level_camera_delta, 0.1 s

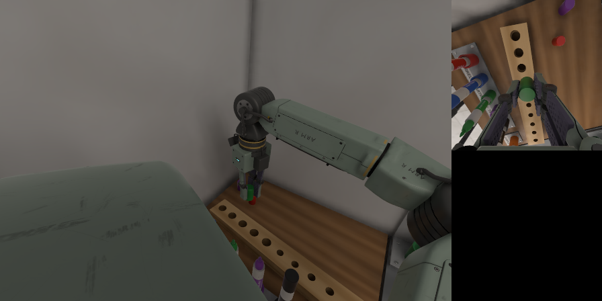R 64 405 450, 1 100 1, 82 -1 57, 23. Base. Camera 1365, 0 52 85, 100 0 0

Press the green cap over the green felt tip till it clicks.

R484473451499500501491 B500500500
